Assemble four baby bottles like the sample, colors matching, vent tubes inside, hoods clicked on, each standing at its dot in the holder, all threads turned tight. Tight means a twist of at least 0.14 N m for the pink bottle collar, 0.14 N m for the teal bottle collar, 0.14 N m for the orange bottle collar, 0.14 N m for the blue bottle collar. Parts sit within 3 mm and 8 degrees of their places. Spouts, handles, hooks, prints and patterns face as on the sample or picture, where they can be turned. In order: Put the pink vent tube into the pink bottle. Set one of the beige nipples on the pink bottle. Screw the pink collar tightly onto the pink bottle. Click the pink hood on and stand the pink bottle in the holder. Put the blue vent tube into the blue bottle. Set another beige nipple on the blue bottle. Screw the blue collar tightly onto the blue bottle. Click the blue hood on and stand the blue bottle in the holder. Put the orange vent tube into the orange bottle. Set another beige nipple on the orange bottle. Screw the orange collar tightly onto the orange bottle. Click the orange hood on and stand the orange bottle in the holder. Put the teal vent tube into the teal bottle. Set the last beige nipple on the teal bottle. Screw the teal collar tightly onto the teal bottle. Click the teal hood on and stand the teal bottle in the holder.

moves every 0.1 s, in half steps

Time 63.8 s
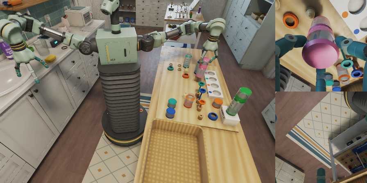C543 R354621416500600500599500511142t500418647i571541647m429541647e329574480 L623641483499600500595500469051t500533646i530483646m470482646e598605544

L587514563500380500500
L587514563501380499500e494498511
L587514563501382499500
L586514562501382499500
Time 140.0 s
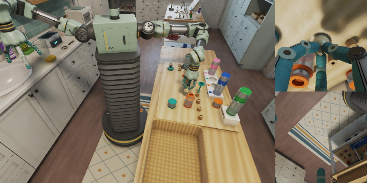C543 R354599416500600500599500511142t500418647i571541647m429541647e329552480 L587667442500600500550500587007t500511646i510494646m489494646e607597508

L498394432500508500500t500494497i492505495m509504495
L495430401501508501500t500493497i491506495m510505495e494538400
L495472392501508501500t500492496e488540391
L495508407e485534405
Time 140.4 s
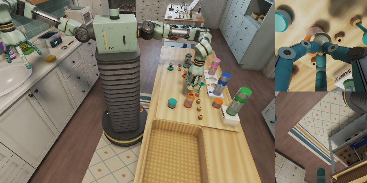C543 R354599415500600500599500511142t500418647i571541647m429541647e329552480 L586653428499600500554500584007t500511646i510495646m489494646e606602495

L496524439499504499500i490505495e488522439
L499522470499502499500
hold
hold
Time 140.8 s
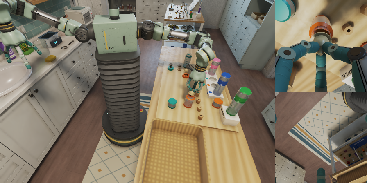C543 R354599415500600500599500511142t500418647i571541647m429541647e329552480 L586656420500600500555500583007t500511646i510494646m489494646e605605488

hold
hold
L500512503
L500520503
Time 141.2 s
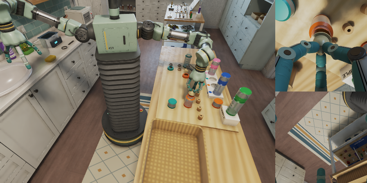C543 R354599415500600500599500511142t500418647i571541647m429541647e329552480 L586656420500600500555500583007t500511646i510494646m489494646e605605488

L500524503
L500520503
hold
L500506503
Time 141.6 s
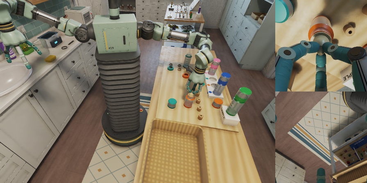C543 R354599415500600500599500511142t500418647i571541647m429541647e329552480 L586659420500600500555500583007t500511646i510494646m489494646e605606488

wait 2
Lt500496498i495503497m505503497
L500502503t500501500i500501500m501500500
Lt500502500i501499500m499499500
L500498503t500503500i502499500m498499500
L500486503t500503500i503498500m497498500
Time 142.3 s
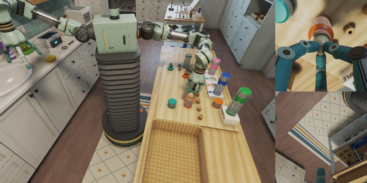C543 R354599415500600500599500511142t500418647i571541647m429541647e329552480 L586659420500600500555500583011t500513646i512494646m488493646e605606488

L499470501t500508500i508495500m493496500
L499456501t500508500
L499450501t500507500
L500450503
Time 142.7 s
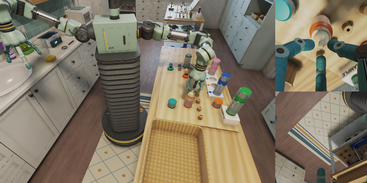C543 R354599415500600500599500511142t500418647i571541647m429541647e329552480 L586653420500600500555500583026t500521646i519489646m482489646e605604488

L501456501m498499500
L501470501
hold
L499496501
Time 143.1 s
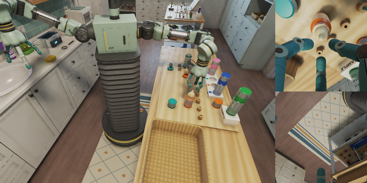C543 R354599415500600500599500511142t500418647i571541647m429541647e329552480 L586647420500600500555500583029t500522646i520489646m480488646e605602487

hold
hold
hold
B502499503
B507495513
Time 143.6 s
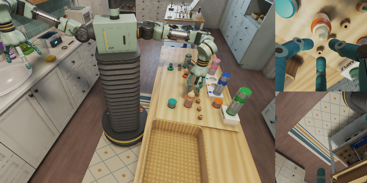C543 R354599415500600500599500511142t500418647i571541647m429541647e329552479 L586647420500600500555500583029t500522646i520489646m480488646e605602487

B515490528
L499502499 B523485543
B530482555
B536479565
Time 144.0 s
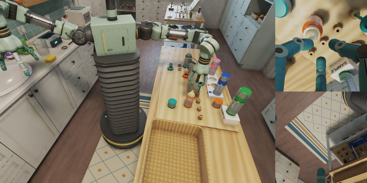C543 R361598395500600500598500522142t500418647i571541647m429541647e328552456 L591647426500600500546500589029t500522646i520489646m480488646e602602494

B540476572
B542475576
B542475577
B541476575
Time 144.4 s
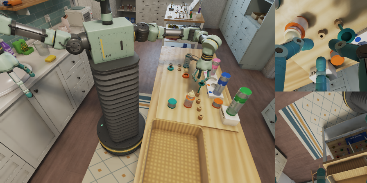C543 R380599358500600500591500542142t500418647i571541647m429541647e335552411 L598647437500600500526500597029t500522646i520489646m480488646e595602506

B537478569
B533481560
B527484549
B520487537
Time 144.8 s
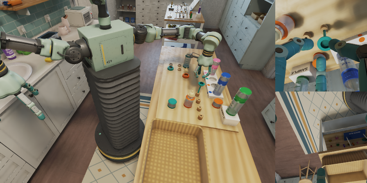C543 R402599330500600501582500558142t500418647i571541647m429541647e349552375 L603647447500600500508500600029t500522646i520489646m480488646e587602515

B511492522
hold
hold
hold
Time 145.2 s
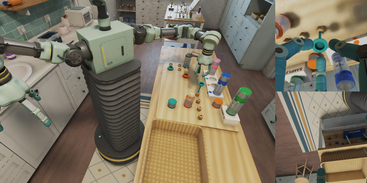C543 R407599326500600500579500561142t500418647i571541647m429541647e352552368 L603647450500600500504500600029t500522646i520489646m480488646e585602517

hold
hold
hold
hold
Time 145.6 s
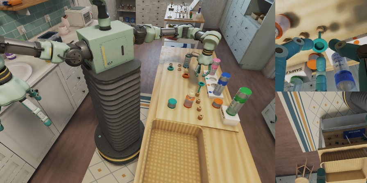C543 R407599326500600500579500561142t500418647i571541647m429541647e352552368 L603647450500600500504500600029t500522646i520489646m480488646e585602517

hold
hold
hold
hold
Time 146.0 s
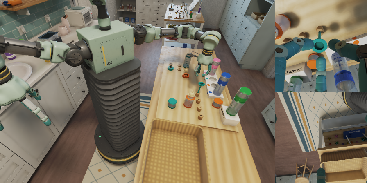C543 R407599326500600500579500561142t500418647i571541647m429541647e352552368 L603647450500600500504500600029t500522646i520489646m480488646e585602517

L498516524500496500500t500508500i507496500m494496500
L498532549500492500500t500516500i514492500m486492500
L498550578500486500500t500518500i516491500m484491500
L498560595500484500500
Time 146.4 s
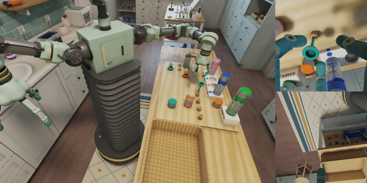C543 R407599326500600500579500561142t500418647i571541647m429541647e352552368 L603651456500600500501500600054t500536646i530483646m470482646e583602523

L499568605500482500500t500506500
L497570609500482500500m498499500
L497570609500482500500
L497570609500482500500
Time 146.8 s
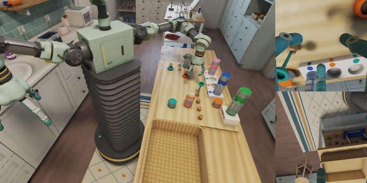C543 R407599326500600500579500561142t500418647i571541647m429541647e352552368 L603664475500600500489500599067t500542646i536479646m464479646e576596537

L497570609500480500500
L499570610500480500500
L499570607500482500500
L499568605499482499500
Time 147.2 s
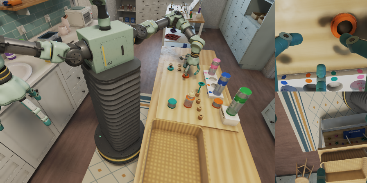C543 R407599326500600500579500561142t500418647i571541647m429541647e352552368 L603675493500600500479500598067t500542646i536479646m464479646e569588545

L498558589499484499500
L498546572499488499500
L500528545
hold
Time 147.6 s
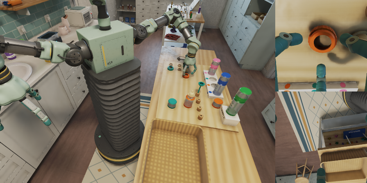C543 R407599326500600500579500561142t500418647i571541647m429541647e352552368 L603682504500600500472500596067t500542646i536479646m464479646e565585549

L500506508
hold
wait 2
L497518500
L497536500
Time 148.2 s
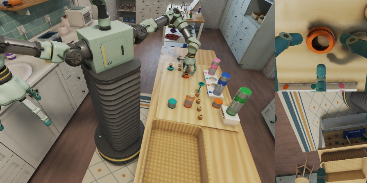C543 R407599326500600500579500561142t500418647i571541647m429541647e352551368 L603683504500600500472500596067t500542646i536479646m464479646e565585549

L497548500
L500546500
L499530501
L499516501
